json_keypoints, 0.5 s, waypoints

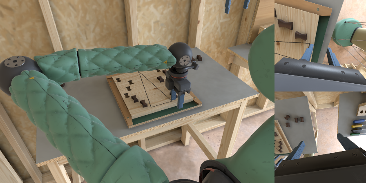R 743 -542 280, 0 0 -100, 0 -100 0, 110. L 516 -50 62, 0 0 -100, -99 11 0, 46. Camera -43 360 641, 73 -32 -61, -44 -90 -6
{"right": {"points": [742.8, -541.6, 399.8, 742.6, -476.6, 279.8, 742.6, -606.6, 279.8]}, "left": {"points": [515.7, -50.3, 181.7, 483.3, -46.4, 61.7, 548.6, -54.0, 61.8]}}

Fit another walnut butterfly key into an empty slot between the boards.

{"right": {"points": [744.4, -542.4, 398.3, 744.2, -477.3, 278.3, 744.3, -607.3, 278.2]}, "left": {"points": [605.7, -156.1, 188.7, 573.2, -150.6, 68.8, 637.8, -162.6, 68.7]}}
